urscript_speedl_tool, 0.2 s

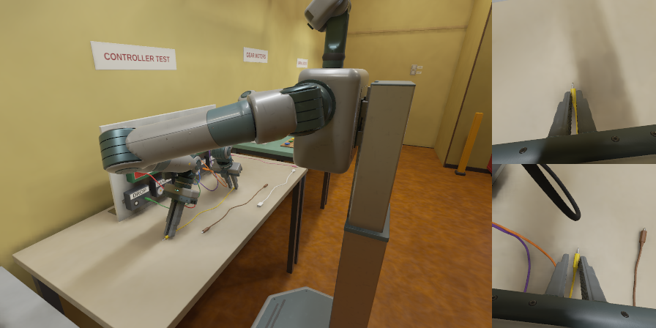R -60 548 1153, 17 87 47, 94 0 -35, 21. L -270 547 763, -24 86 -44, -88 0 48, 10. Base. Camera 564, 0 35 94, 100 -1 0

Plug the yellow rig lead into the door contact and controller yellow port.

speedl(in_tool([0.000, 0.000, 0.000, 0.00, 0.00, 0.00]), a=5) # right
rq_move(214) # right
speedl(in_tool([0.000, 0.000, 0.000, 0.00, 0.00, 0.00]), a=5) # left
rq_move(255) # left
set_base([0.000, 0.000, 0.00])
